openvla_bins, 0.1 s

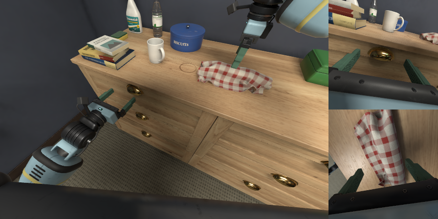R 278 -197 445, -1 61 79, 48 -69 54, 105. L -184 -59 507, 45 -68 58, 89 36 -28, 110. Base. Head 4 53. Camera 1200, 0 -61 -79

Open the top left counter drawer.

134 128 130 128 128 128 243 132 125 138 128 129 128 255 128 128 128 128 128
